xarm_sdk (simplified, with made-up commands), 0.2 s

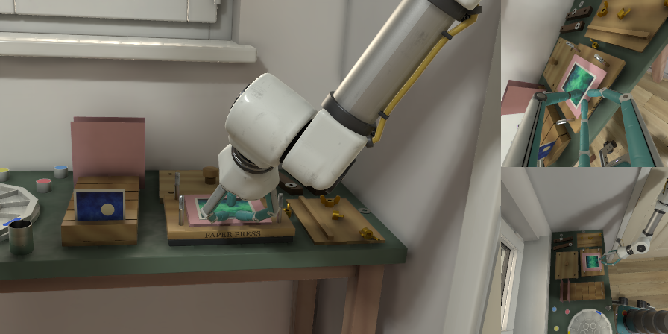R 357 -340 53, 73 16 -67, -65 -14 -74, 13, tips 0 -13 200, 11 7 200, -11 7 200. Base. Camera -451 -381 380, 95 2 -30, 4 -100 5
arm.set_servo_cartesian([356.5, -340.3, 53.3, -132.1, 0.0, -77.7])
arm.set_gripper_position(64)
arm.move_thumb(0.0, -13.1, 199.8)
arm.move_index(11.1, 6.7, 199.6)
arm.move_middle(-11.1, 6.6, 199.6)
base.move(0.0, 0.0, 0.0)

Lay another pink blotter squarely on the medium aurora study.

arm.set_servo_cartesian([354.0, -341.0, 54.8, -132.0, 0.0, -77.7])
arm.move_thumb(0.0, -13.6, 199.7)
arm.move_index(11.0, 6.5, 199.7)
arm.move_middle(-11.2, 6.5, 199.6)
